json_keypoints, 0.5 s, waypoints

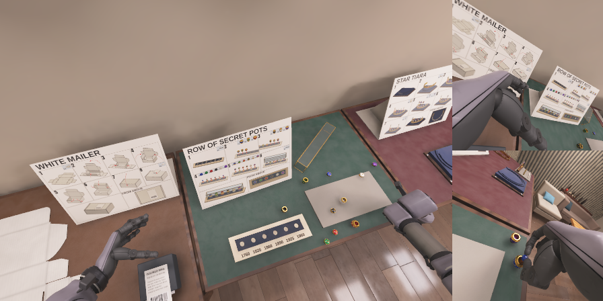R 202 -751 37, 0 0 -100, -25 -97 0, 1, tips 15 34 108, 22 55 109, 5 45 63, -12 42 56, -28 40 51. L 369 170 237, 9 -90 -43, -95 -20 22, 96, tips 15 12 123, 26 -105 124, 5 -106 125, -16 -106 122, -40 -102 103. Base. Head -17 60. Camera 223 -20 877, 47 -15 -87, -30 -96 0
{"right": {"points": [201.7, -750.7, 156.9, 204.4, -740.8, 36.9, 199.2, -760.7, 36.9], "thumb": [15.2, 34.0, 108.2], "index": [21.5, 54.5, 109.3], "middle": [5.0, 44.6, 62.7], "ring": [-11.7, 42.4, 55.7], "little": [-27.7, 39.8, 51.1]}, "left": {"points": [358.4, 277.9, 288.5, 313.2, 158.7, 249.5, 423.9, 181.7, 223.6], "thumb": [15.1, 12.0, 123.1], "index": [25.9, -105.4, 124.4], "middle": [5.0, -106.2, 125.3], "ring": [-16.1, -106.3, 121.7], "little": [-39.7, -102.0, 103.2]}, "base": [0.0, 0.0, 0.000], "head": [-0.300, 1.050]}

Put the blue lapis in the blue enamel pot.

{"right": {"points": [202.1, -752.1, 157.2, 204.8, -742.3, 37.2, 199.7, -762.0, 37.2], "thumb": [16.6, 40.9, 105.1], "index": [21.5, 48.6, 106.0], "middle": [5.0, 44.7, 62.7], "ring": [-11.6, 42.4, 55.6], "little": [-27.5, 39.9, 51.0]}, "left": {"points": [358.4, 277.8, 288.8, 313.2, 158.7, 249.6, 423.9, 181.7, 223.6], "thumb": [15.0, 11.9, 123.1]}, "base": [-0.1, -0.2, 0.000]}
